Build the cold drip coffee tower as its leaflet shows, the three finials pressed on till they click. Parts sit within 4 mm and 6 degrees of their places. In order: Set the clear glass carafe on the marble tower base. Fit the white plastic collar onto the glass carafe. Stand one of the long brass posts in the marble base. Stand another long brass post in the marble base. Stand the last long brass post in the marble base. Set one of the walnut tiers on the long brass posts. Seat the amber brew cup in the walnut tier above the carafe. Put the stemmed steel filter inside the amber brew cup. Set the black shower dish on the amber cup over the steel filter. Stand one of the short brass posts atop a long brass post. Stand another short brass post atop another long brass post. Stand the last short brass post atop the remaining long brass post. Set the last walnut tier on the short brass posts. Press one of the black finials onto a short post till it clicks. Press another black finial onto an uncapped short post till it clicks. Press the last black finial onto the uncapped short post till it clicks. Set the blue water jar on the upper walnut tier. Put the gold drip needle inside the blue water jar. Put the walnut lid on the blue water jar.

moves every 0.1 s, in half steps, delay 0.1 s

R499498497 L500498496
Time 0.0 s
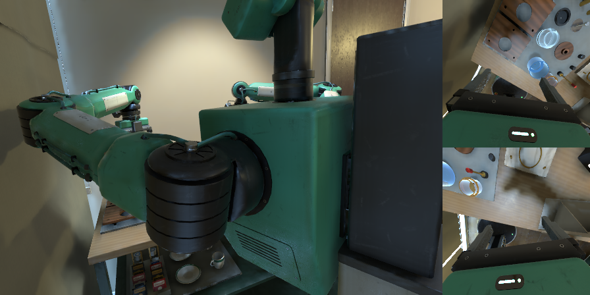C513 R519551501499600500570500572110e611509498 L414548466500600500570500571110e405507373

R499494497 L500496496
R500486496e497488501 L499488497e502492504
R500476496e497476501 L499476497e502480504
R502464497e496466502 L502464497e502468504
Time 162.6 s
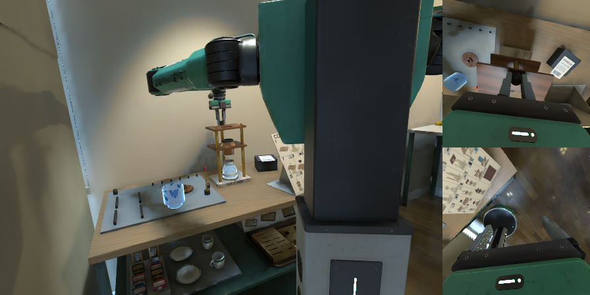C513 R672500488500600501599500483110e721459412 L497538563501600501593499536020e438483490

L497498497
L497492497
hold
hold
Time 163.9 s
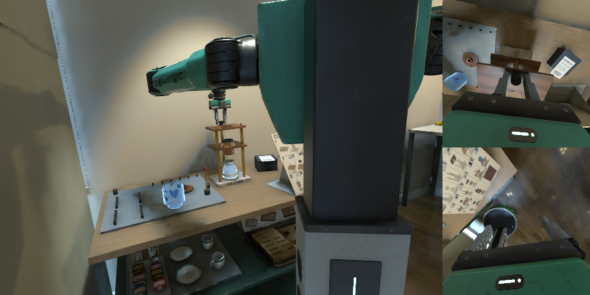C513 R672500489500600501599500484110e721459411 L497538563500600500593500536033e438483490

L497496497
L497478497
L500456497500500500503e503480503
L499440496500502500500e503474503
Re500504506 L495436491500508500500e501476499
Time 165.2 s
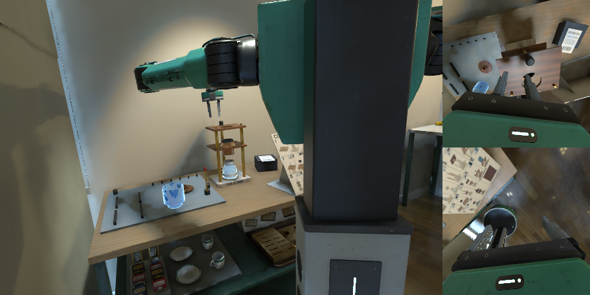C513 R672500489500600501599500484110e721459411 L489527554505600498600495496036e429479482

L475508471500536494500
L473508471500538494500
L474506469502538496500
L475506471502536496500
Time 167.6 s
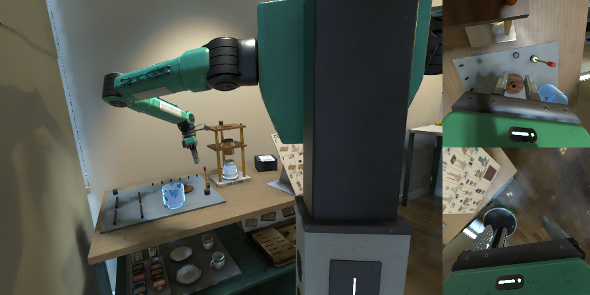C513 R672500489500600501599500483110e721459412 L465582523519598490501490401036e411489453

L535580497
L530564497
L519542496
L513526496
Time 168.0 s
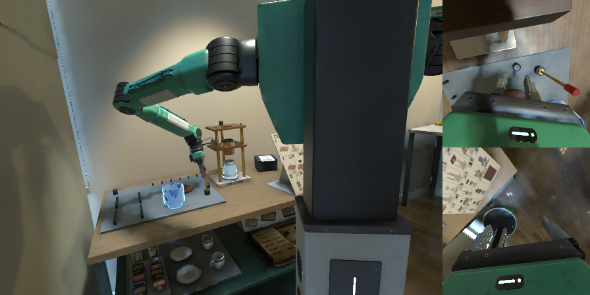C513 R672500489500600501599500484110e721459412 L472598523519598490501490401036e415496461

L506512497
hold
hold
hold
L504510499
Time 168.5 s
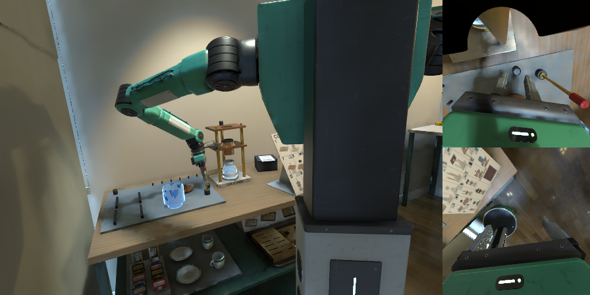C513 R672500489500600501599500484110e721459412 L473601522519598490501490401036e417498462

L507526496
L510536493
L510538493500500503500
L507530496
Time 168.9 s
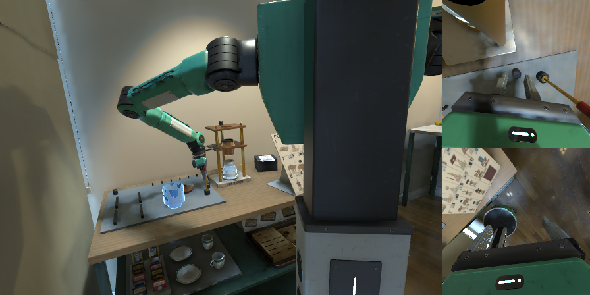C513 R672500489500600501599500483110e721459412 L474606522519598490501490401036e418501464

L504520496500500500500
L503508497
hold
hold
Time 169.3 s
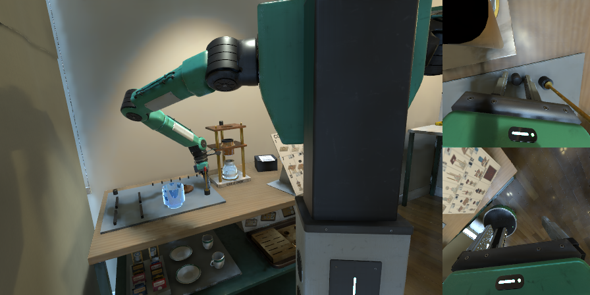C513 R672500489500600501599500484110e721459412 L476611521519598490501490401036e420503465

L499498499500500500464
hold
hold
hold
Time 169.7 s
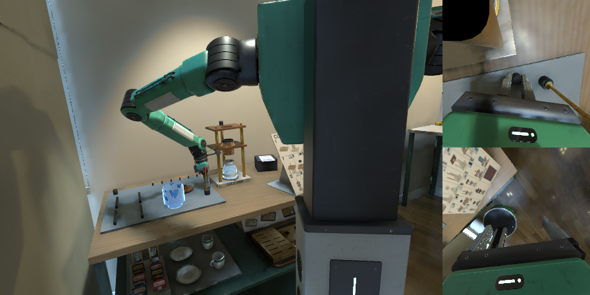C513 R672500489500600501599500484110e721459412 L476611521519598490501490401020e420503465

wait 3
L501496499
L497484500
L493466501
L486444502e486470488
L477422502
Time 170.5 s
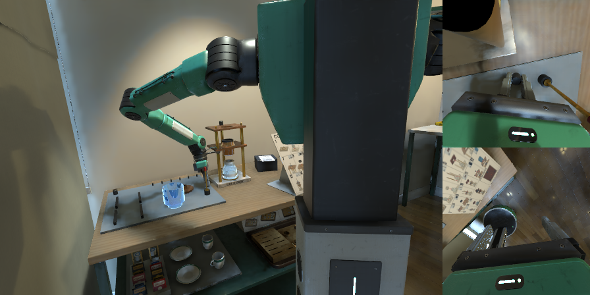C513 R672500489500600501599500484110e721459412 L475607522519598490501490401020e419502464

L467404500
L462398500
L462396500500498500500
L467392500500494500500
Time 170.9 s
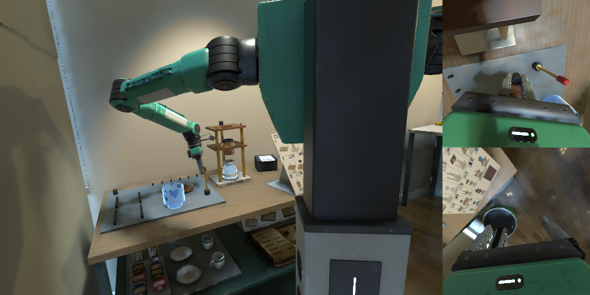C513 R672500489500600501599500484110e721459412 L468589522518598491501490400020e413493457

L479390504500486503500
L494392505500478506500
L510400507500472506500
L521410508501468504500
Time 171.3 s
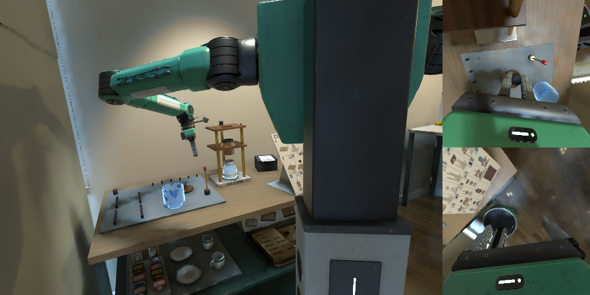C513 R672500489500600501599500483110e721459412 L464566523517598493511491401020e409486449

L527420508501466504500
L529424508501464504500
L532424508503464503500e504486516
L531424509503464503500
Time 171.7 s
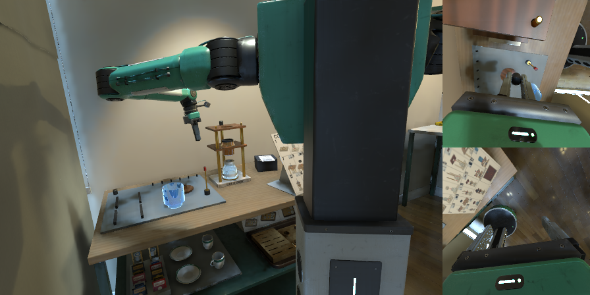C513 R672500489500600501599500483110e721459412 L469548525515599498536492407020e409484449

L529428508503468503500
L527436505503470503500
L525450506503472503500
L522468506503472500500
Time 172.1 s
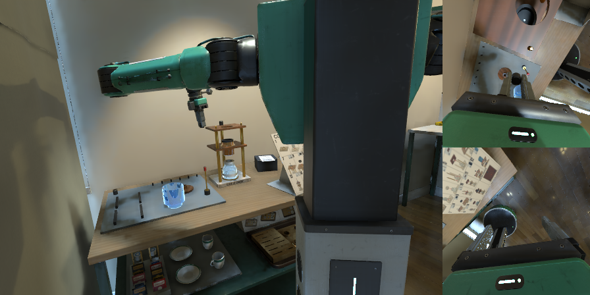C513 R672500489500600501599500484110e721459412 L475533527512599503558496418020e410481452

L522482506503472500500
L525490506503470500500
L529494508504466502500
L531494507506464500500
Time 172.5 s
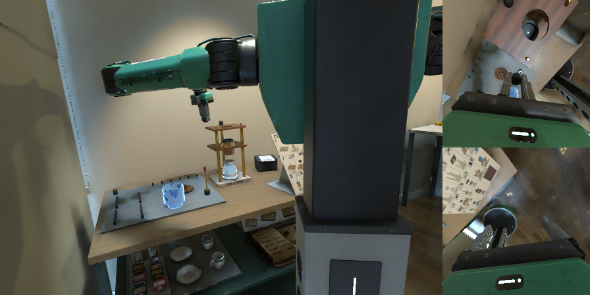C513 R672500489500600501599500484110e721459412 L480529529510599508574497433020e412481456

L529494508506466500500
L528494507504468499500
L524496505504472499500e509494522
L521496505504476499500
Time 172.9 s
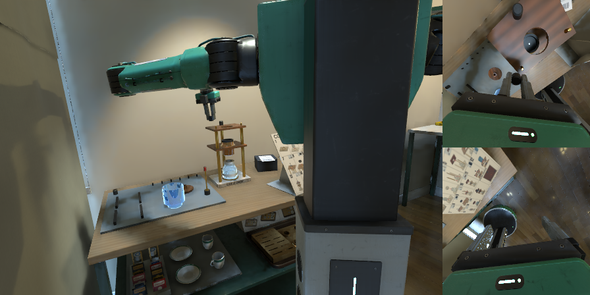C513 R672500489500600501599500483110e721459412 L486528531507599513589500454020e414481460

L514496503504482499500
L508498500501488499500
L506498500501494499500
hold
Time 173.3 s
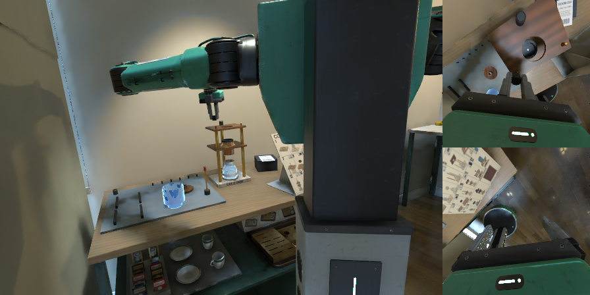C513 R672500489500600501599500484110e721459412 L489527532506598516594500466020e415480463

L500498497500498500500
hold
hold
L503508497
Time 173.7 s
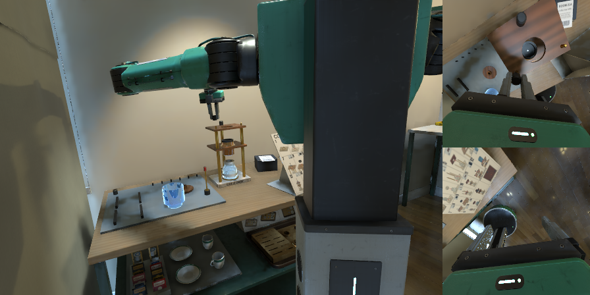C513 R672500489500600501599500484110e721459412 L490527532506598517595499468020e415480463

L503520497
L502526496501500501500
L502524496
L502522496
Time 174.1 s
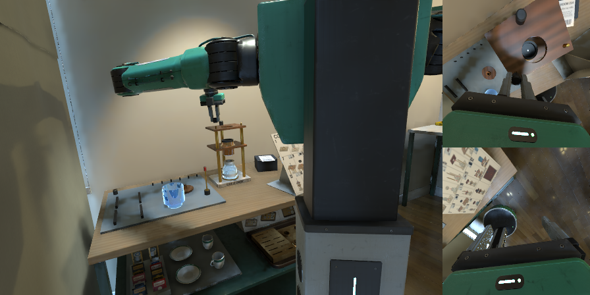C513 R672500489500600501599500483110e721459412 L490531532506598517595500468020e415481463

L500520497
L499518499
L499514499
L500512497
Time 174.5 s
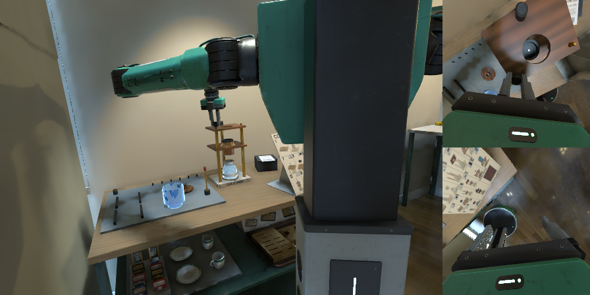C513 R672500489500600501599500484110e721459412 L490536532506598517595500468020e415483463

L500510497
L501510499
L500512497
L499516499499500501500
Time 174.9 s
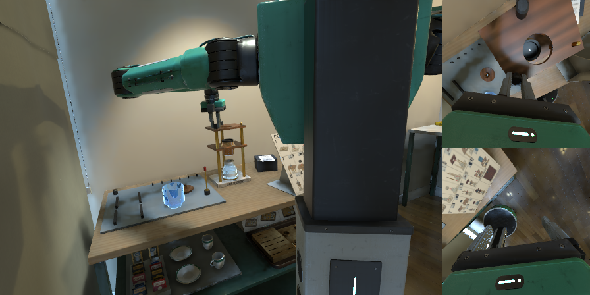C513 R672500489500600501599500484110e721459412 L490538532506598517595500468020e415483463

L499520499
hold
hold
L499512499
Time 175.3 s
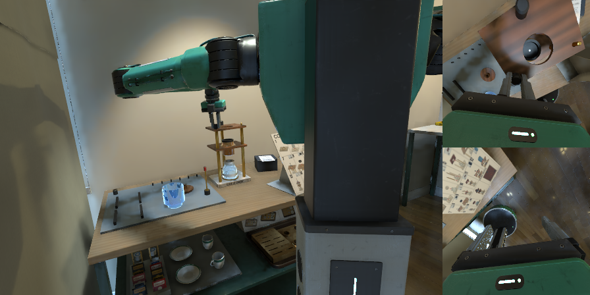C513 R672500488500600501599500483110e721459412 L490538532505598518595501468020e416483463

L499506499
L497498497
L499492496
hold
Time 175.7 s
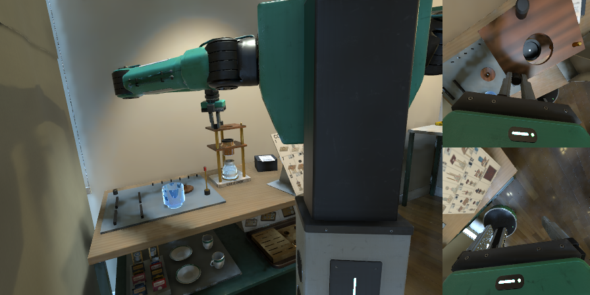C513 R672501489500600500599500484110e721459412 L490538532505598517595501468020e416483463

L500492497
hold
hold
L500496497
L500498497
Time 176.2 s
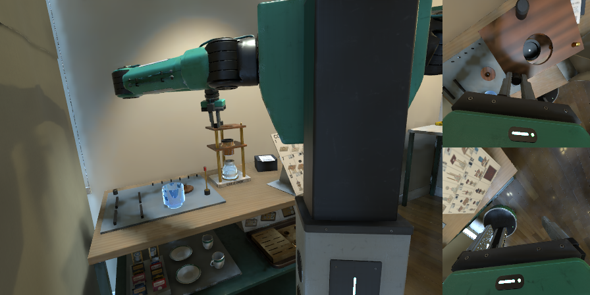C513 R672500489500600501599500484110e721459412 L490537532505599516595501468020e416483463

L500502497
L500504497501500499513
hold
hold
hold
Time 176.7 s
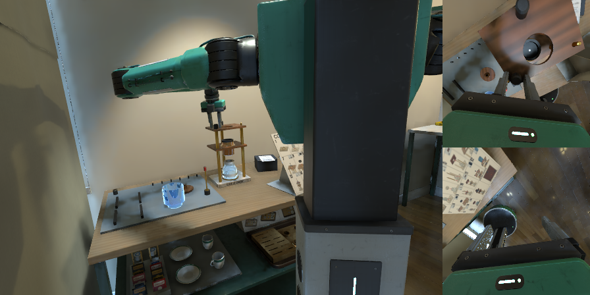C513 R672500489500600501599500484110e721459412 L490538532505598517595500468033e415483463

L500488497
L500470497
L499452499
L494442500e503482506
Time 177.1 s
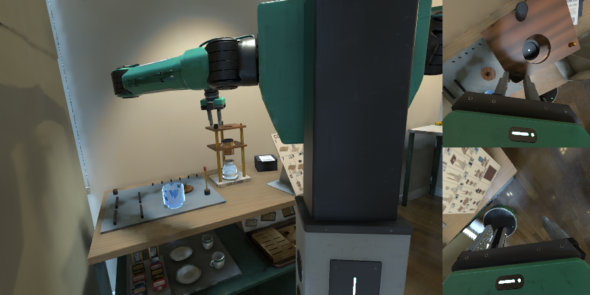C513 R672500489500600501599500483110e721459412 L490534532505598517595500468033e415483463

L481450504500496500507e499484499
L464468509499492501500e493492493
L450488511499490501500e491498484
L442502514500488500500e488500478
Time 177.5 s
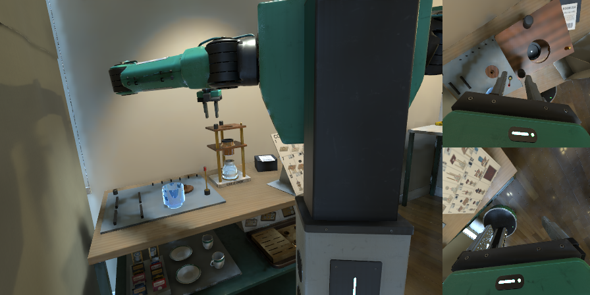C513 R672500489500600501599500484110e721459412 L485525534504599517596501472040e415480462

L440516512500486500500e488502478
L443528509500486500500
L437538509500486500500
L423548509500484500500
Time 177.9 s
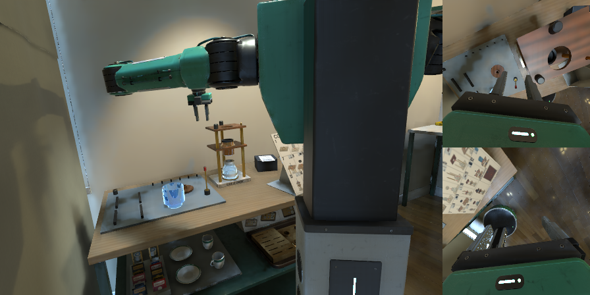C513 R672500489500600501599500484110e721459412 L473530537503599517598500481040e412480456

L411552510501480501500
L406556511500480503500
L405556510501480501500
L406556508501478501500
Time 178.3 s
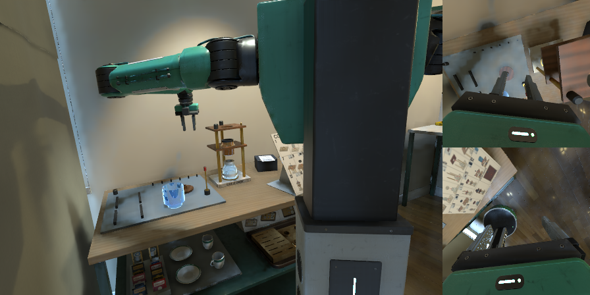C513 R672500489500600501599500483110e721459412 L454542540500599516600501495040e409482450

L408554504501478501500
L407554500501480501500
L405556496501480501500
L407556494501478501500
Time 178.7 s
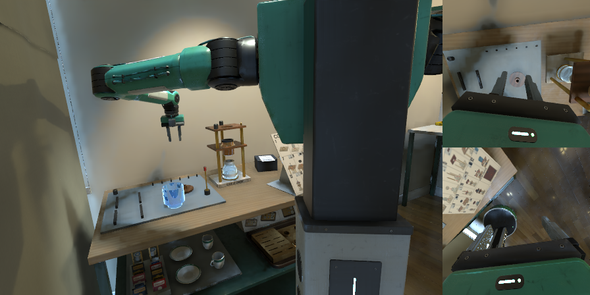C513 R672500489500600501599500484110e721459412 L434554541497599517599501511040e407483445

L407556491501478501500
L407554489501480501500
L407554486501480501500
L409554481503478500500
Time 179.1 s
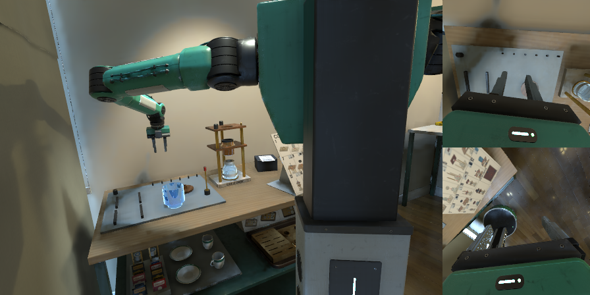C513 R672500489500600501599500484110e721459412 L414567540494598516596501526040e406484442

L409556479503478500500
L410554477503480503500
L412554476503480503500
L410554472503480500500e504508513
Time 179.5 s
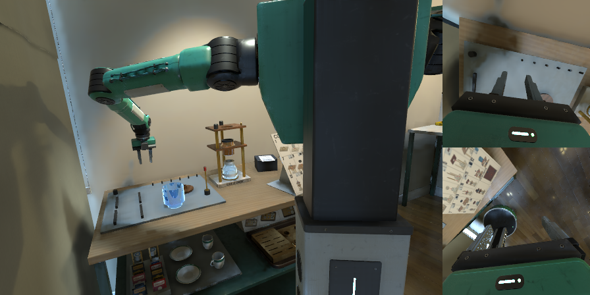C513 R672500489500600501599500484110e721459412 L394579536491598517591501541040e406486442

L410554469503478500500
L410550469504478502500
L415552465503480503500
L419548463503482503500
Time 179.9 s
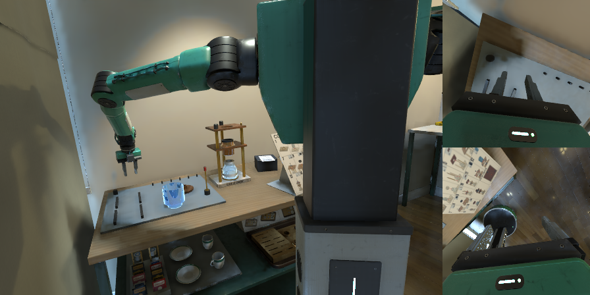C513 R672500489500600501599500484110e721459412 L374592530489598517583500555040e407489445

L429542468501484501500
L441534473503486500500
L458524479503490500500
L471514483501494501500
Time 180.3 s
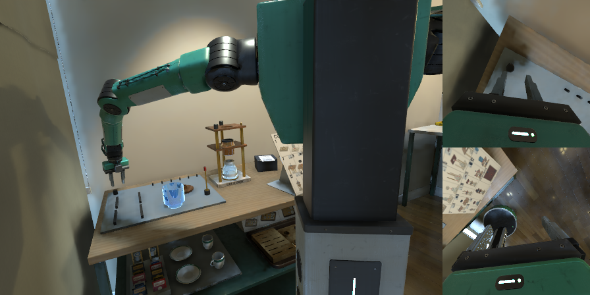C513 R671500489500600501599500484110e721459412 L360601524487598517577499564040e410495449

L486506491501496501500
hold
L500496497
hold
hold
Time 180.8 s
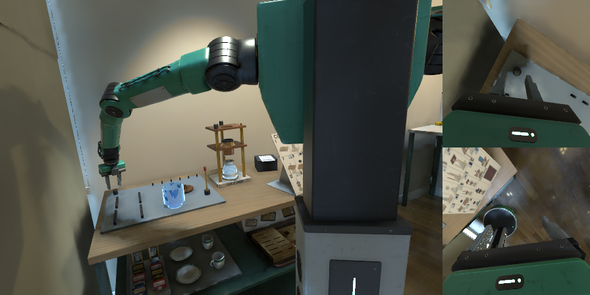C513 R672500489500600501599500484110e721459412 L357603522486598517575499566040e411498450

hold
hold
L503496500
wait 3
L499510501499500501500
L497522506
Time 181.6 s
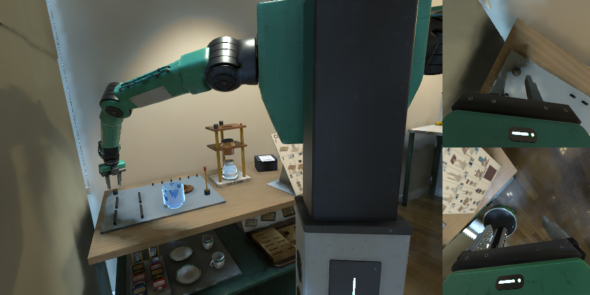C513 R672500489500600501599500484110e721459412 L357603523486598517575499566040e411498450

L498532507499498499500
L496532504
L497526503500500500500
L500516500
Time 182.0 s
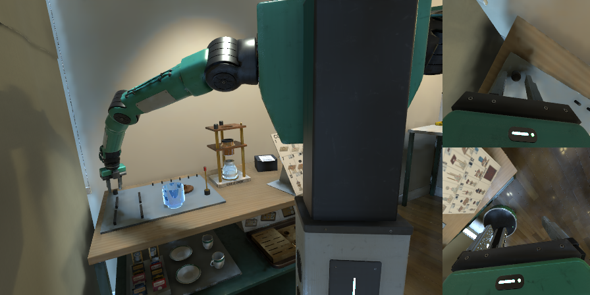C513 R672500489500600501599500483110e721459412 L356609524486598516574500567040e415505455

L501506499
hold
hold
L501496499500500500460
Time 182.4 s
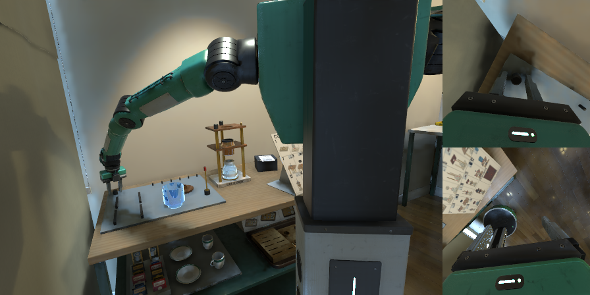C513 R672500489500600501599500484110e721459412 L356612524486598516575500567040e417508457

hold
hold
hold
hold
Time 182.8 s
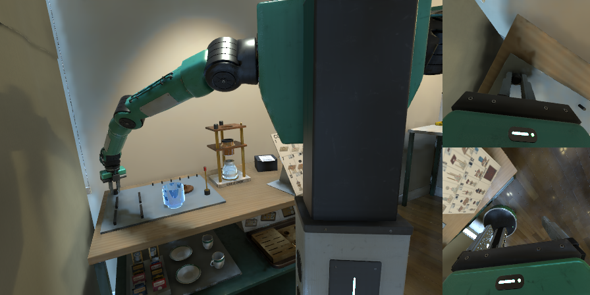C513 R672500489500600501599500483110e721459412 L356612525486598516575500567020e417509457

L503494497
L503490497
L507474496
L514458498e478448479
L527446505501502501500
